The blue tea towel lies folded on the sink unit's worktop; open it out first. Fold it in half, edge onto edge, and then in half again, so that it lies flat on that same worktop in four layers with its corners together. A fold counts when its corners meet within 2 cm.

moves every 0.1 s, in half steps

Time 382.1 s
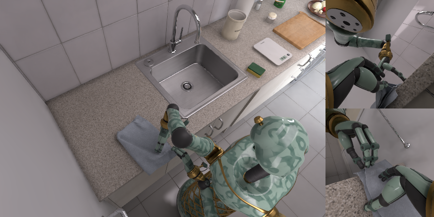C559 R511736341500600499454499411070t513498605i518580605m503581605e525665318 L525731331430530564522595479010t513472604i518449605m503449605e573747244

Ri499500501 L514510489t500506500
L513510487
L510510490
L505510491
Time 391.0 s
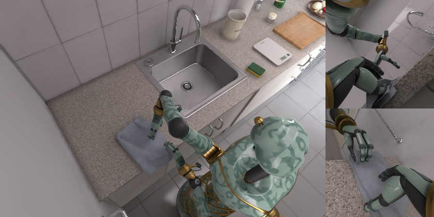C559 R502730356501600500452500412070t513498605i518580605m503581605e522667331 L517733336442545568528589465023t513477604i518442605m503441605e566737246

R458500576501506502500
R458500573 L502504499t500515501
R462500568501504502500 Lt500516501
R470504559501504502500 L503504500
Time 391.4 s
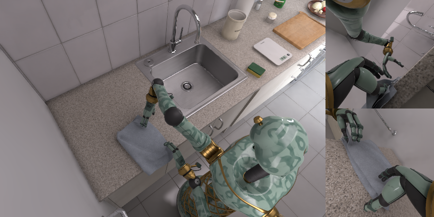C559 R492730372501600500449500414070t513498605i518580605m503581605e519674346 L517733336442545568528589465024t513478604i518442605m503441605e566737245

R478508543 L503504500t500516501
R485512529
R493516521 L502504499t501516501
R497516512
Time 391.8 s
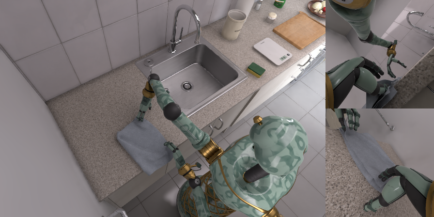C559 R488733380501600500448500414070t513498605i518580605m503581605e519680354 L517733336442545568528589465025t513479604i518442605m503441605e566737245

R501510504
R503502500 L503504500t500516501
hold
hold
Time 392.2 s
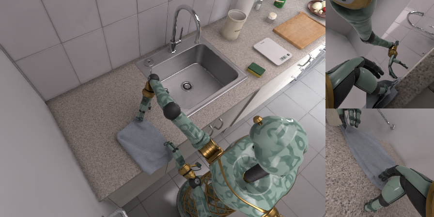C559 R488734381500600500448501414070t513498605i518580605m503581605e519681354 L517733336442545568528589466026t513480605i518442605m503441605e566737245

R504502495
R505506491
R505508491 L502504499
R505510496
